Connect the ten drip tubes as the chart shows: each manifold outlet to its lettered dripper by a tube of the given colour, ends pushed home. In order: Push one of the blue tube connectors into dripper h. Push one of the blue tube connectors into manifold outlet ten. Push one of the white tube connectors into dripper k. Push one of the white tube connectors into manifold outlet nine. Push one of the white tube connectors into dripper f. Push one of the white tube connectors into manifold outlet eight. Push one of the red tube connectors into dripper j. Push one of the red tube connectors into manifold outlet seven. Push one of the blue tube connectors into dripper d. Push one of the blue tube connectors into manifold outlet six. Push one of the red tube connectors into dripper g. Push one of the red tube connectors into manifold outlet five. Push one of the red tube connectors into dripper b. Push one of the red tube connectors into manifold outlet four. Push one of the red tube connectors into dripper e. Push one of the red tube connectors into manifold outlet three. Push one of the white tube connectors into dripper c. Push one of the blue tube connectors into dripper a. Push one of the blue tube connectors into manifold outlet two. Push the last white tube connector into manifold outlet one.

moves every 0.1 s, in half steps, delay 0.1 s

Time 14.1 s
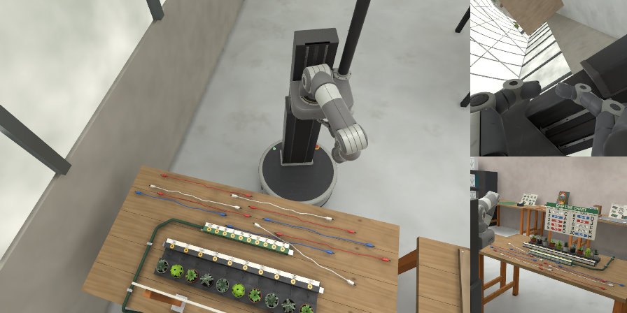C560 R611848517508498600439579506020t500477658i530625656m500520660r470625657e589759411

R567514522480472487500e589470535
R573512521478472489500e583466539
R579508527476476489500e580462545
R587502539474480489500e576460551
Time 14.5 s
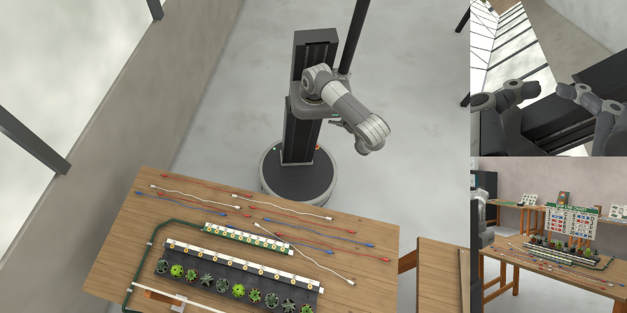C560 R625851523486512598451585482020t500477658i530625656m500520660r470625657e609754419

R604498552474488491500e574462555
R628496570474506497500e568472556
R645496581474524503500e558478552
R643494577478538511500e543486543
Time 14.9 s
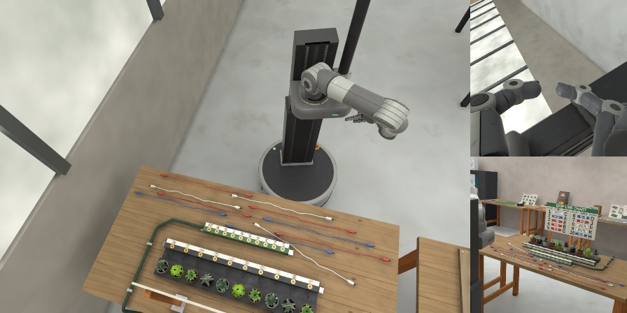C560 R653851537480534592457581461020t500477658i530625656m500520660r470625657e629746434

R634492565483546517500e533490535
R624490556485548519500e525494527
R614488554489548520500e523498525
R606486550491550522500e523496527
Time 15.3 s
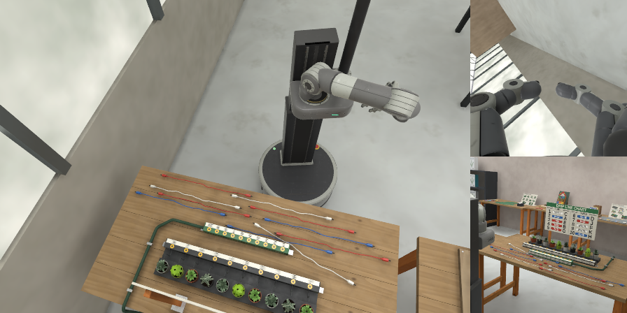C560 R679850551500544590439571465020t500477658i530625656m500520660r470625657e636744441

R600484547493550524500e521498525
R590484545493548526500e521500525
R579484541495548528500e519500523
R569484540497546530500e519504523
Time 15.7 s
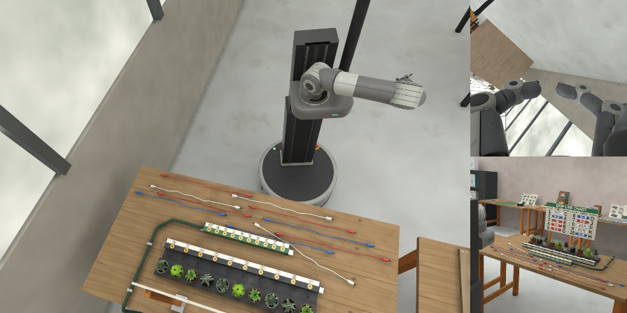C560 R701846562521551583418556487020t500477658i530625656m500520660r470625657e642743449

R559484540497546530500e519506523
R549484538499544530500
R537486537499542532500
R531488535497540532500
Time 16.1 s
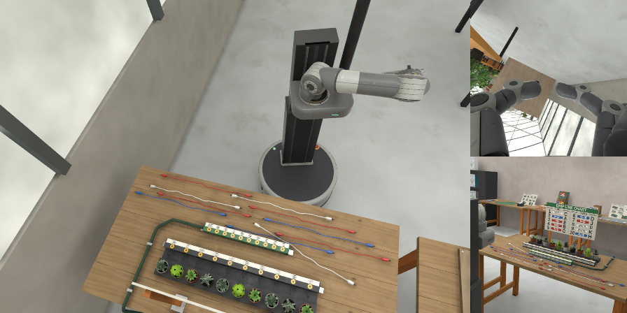C560 R716842573535560572407532519020t500477658i530625656m500520660r470625657e648742459

R523488535497536530500
R517492535493532526500e519510529
R513496532489524520500e519514529
R511500528486516514500e519508537
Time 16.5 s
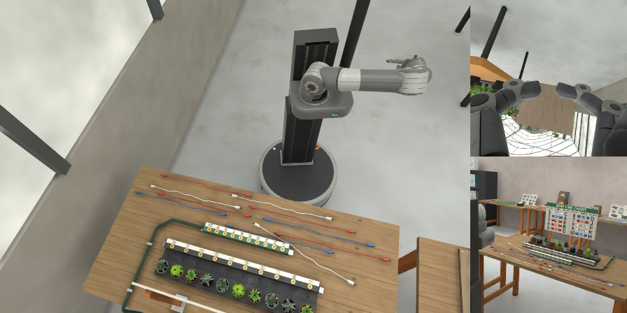C560 R721841580538569562409514540020t500477658i530625656m500520660r470625657e651742465

R509502528482510509500e520504543
R505504526478504507500e520504545
R505504524478500505500e518504543
R503506522478498503500e518508545
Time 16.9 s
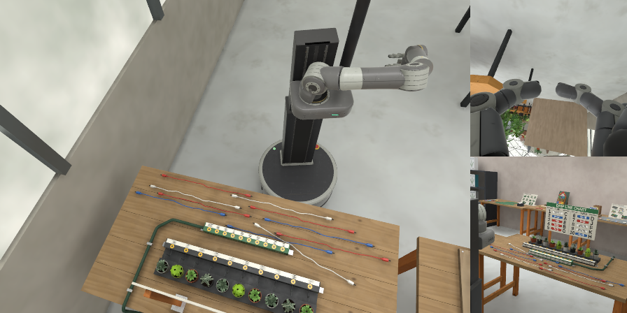C560 R722841586536579549412512546020t500477658i530625656m500520660r470625657e655744473

R497504522478496505500e516508543
R491502520478494507500e514506544
R489502520480492507500e511504542
R487500520482492507500e511506542
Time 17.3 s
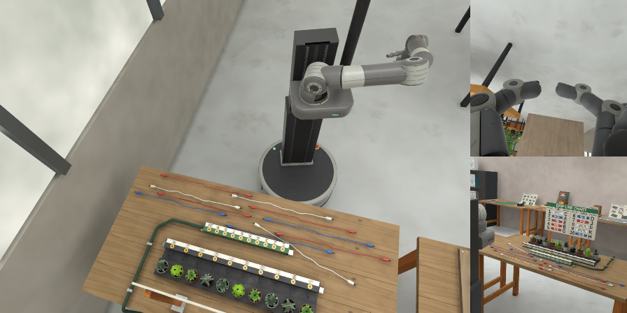C560 R721843591531588535409516539020t500477658i530625656m500520660r470625657e659746485

R485500521482492507500e509506540
R481500519482490507500e509508540
R479498519482490509500e507508538
R479496517484490509500e505504536
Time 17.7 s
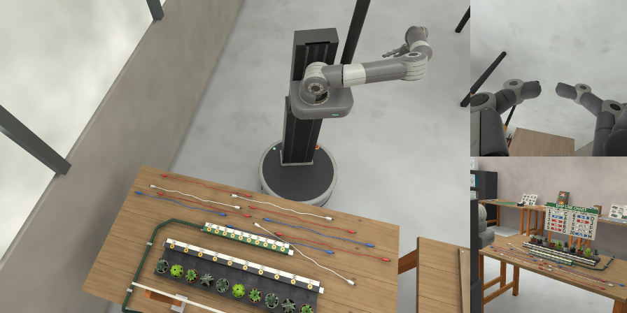C560 R718843595524594525406516530020t500477658i530625656m500520660r470625657e661748493

R477496517486490508500e505506536
R477496517486490506500e505508534
R476496515486490506500e503504534
R476494515488490508500e503506532
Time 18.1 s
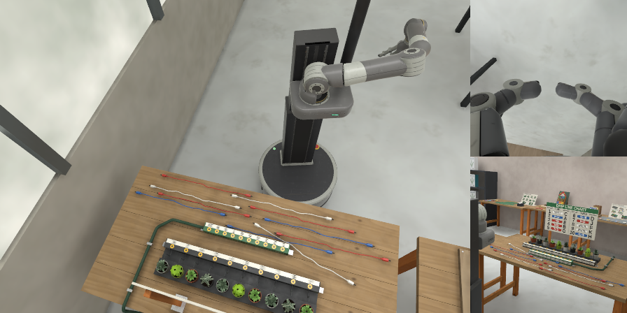C560 R712842598517597516403513521020t500477658i530625656m500520660r470625657e662749500

R476494513490490508500e503506528
R478494513490490508500e503508528
R480494511490490506500e503508528
R480494511490490506500
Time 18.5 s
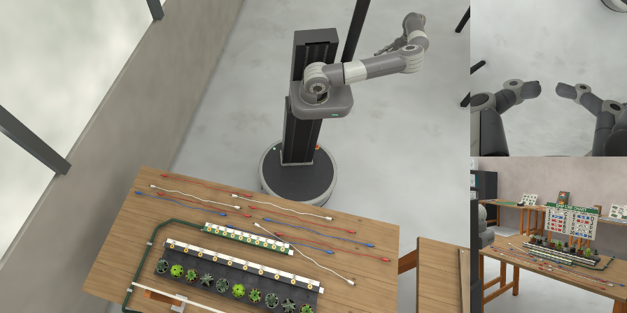C560 R707841601510599510401508512020t500477658i530625656m500520660r470625657e662751506

R480494511492492506500
R480494509494492506500
R484494509494492506500e501508516
R486494506494492504500e503512516
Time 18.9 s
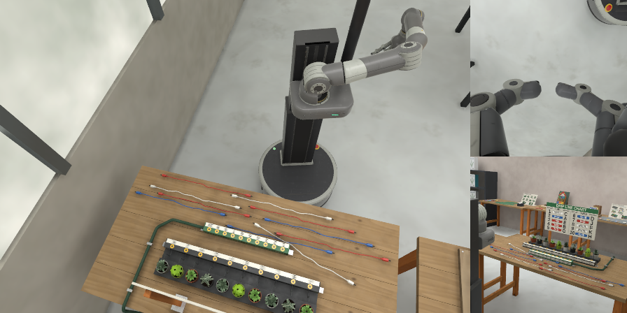C560 R703840603505600505400505506020t500477658i530625656m500520660r470625657e662750510

R486496506494494504500e501506516
R488496506496494504500
R490498504496496504500
R492498502498496502500
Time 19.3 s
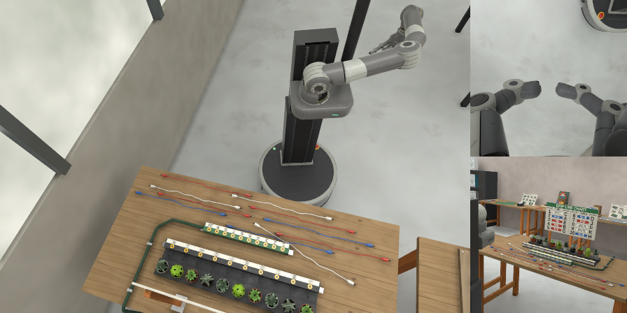C560 R701839604502600502400502500020t500477658i530625656m500520660r470625657e662752513

R494498502498496502500
R494498502
hold
hold
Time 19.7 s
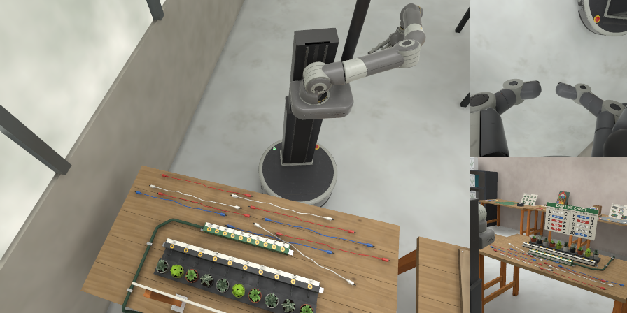C560 R699838604500600500400500498020t500477658i530625656m500520660r470625657e662752514

hold
B500500499
B501500495
B501500489
B502500483
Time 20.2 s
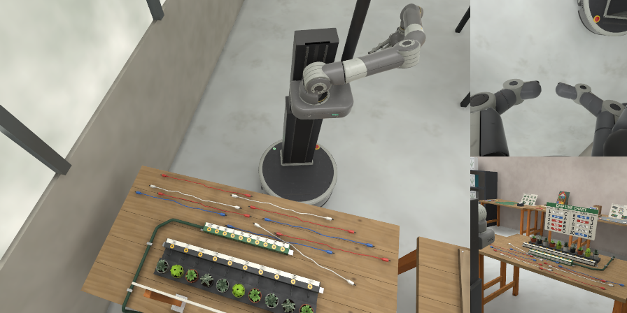C560 R700839603500600500400500499020t500477658i530625656m500520660r470625657e662752514

B503500477
R500498498 B504500471
B504500465
R500500498 B505500459
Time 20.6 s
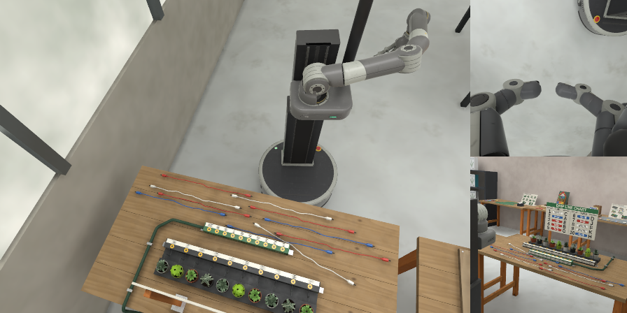C560 R706838591500600500400500507020t500477658i530625656m500520660r470625657e661752506

B506500454
R500500498 B507500450
B507500445
B508500441
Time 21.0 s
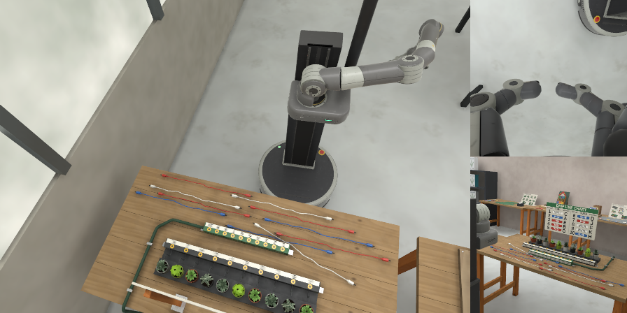C560 R716838563500600500403500523020t500477658i530625656m500520660r470625657e657752486

B508500436
B509499432
B509499429
R498498498 B509499426
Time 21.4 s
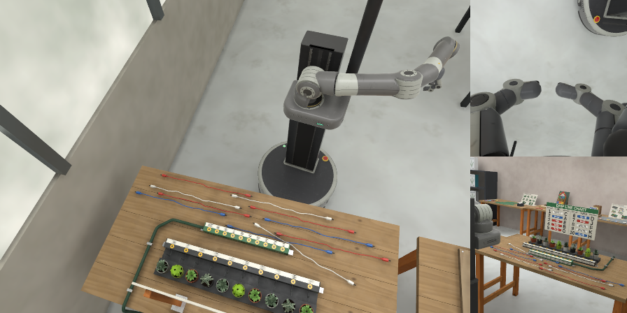C560 R721839533500600500408500540020t500477658i530625656m500520660r470625657e651752470

B510499423
B510499422
B510499420
R500500500 B511499417
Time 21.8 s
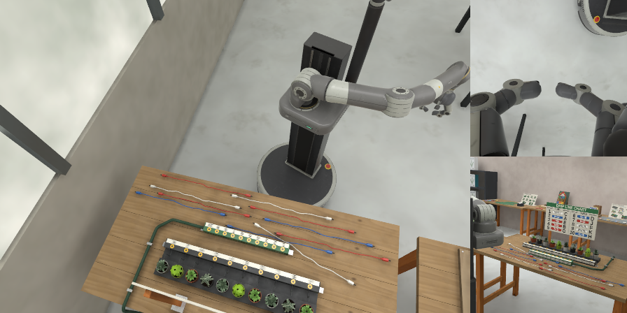C560 R719838492500600500421500561020t500477658i530625656m500520660r470625657e636751447

B511499417
B511499416
B511499417
B511499417
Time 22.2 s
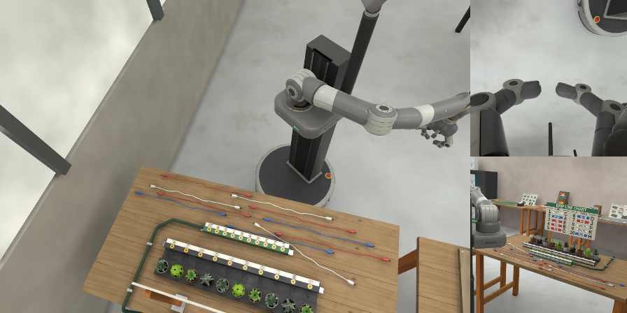C560 R706838449500600500439500579020t500477658i530625656m500520660r470625657e615752427

B510499417
B510499418
B510499420
B510499422
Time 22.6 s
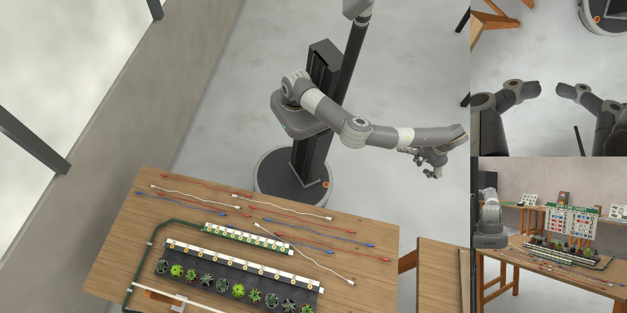C560 R683838412500600500461500592020t500477658i530625656m500520660r470625657e589752414

B510499425
B510499428
B509499431
B508499434
